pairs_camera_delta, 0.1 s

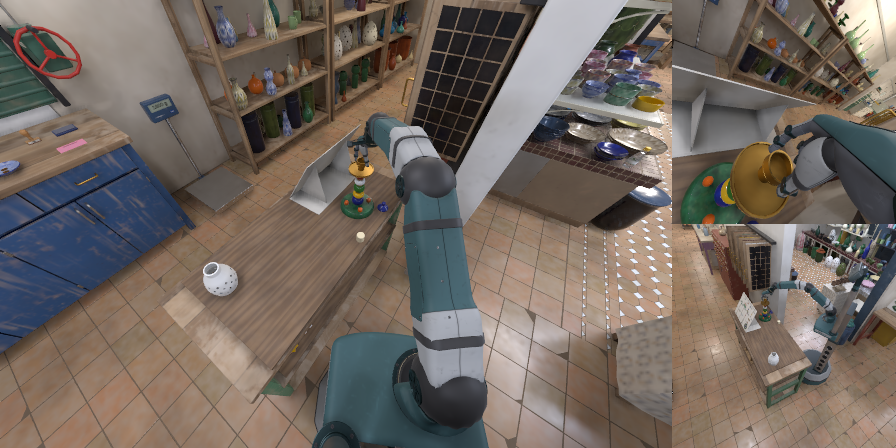R 105 -258 911, 0 62 79, -9 -78 62, 13, tips -4 27 125, 34 65 126, 6 44 70. Base. Head 7 52. Camera 847, 0 -62 -79

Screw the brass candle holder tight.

position x=+0 y=+0 z=+0 rotation rx=-0.1 ry=+0.0 rz=+0.0 grip=-13 thumb thumb_x=+10 thumb_y=+9 thumb_z=+0 index index_x=-7 index_y=-9 index_z=-2 middle middle_x=+0 middle_y=+0 middle_z=-1
